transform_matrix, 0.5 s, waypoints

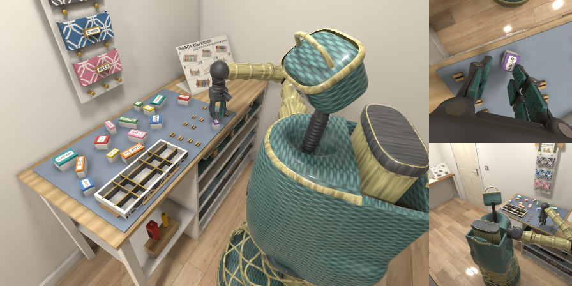R 430 -414 87, 0 0 -100, 78 63 0, 40. Base. Camera 194 574 768, 18 -73 -66, -96 -27 3
matrix: -0.632 0.775 0.001 0.430 0.775 0.632 -0.003 -0.414 -0.003 -0.001 -1.000 0.087; gripper: 0.040
base: 0.000 0.000 0.000

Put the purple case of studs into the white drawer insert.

matrix: -0.638 0.770 0.001 0.430 0.770 0.638 -0.003 -0.390 -0.003 -0.001 -1.000 0.074
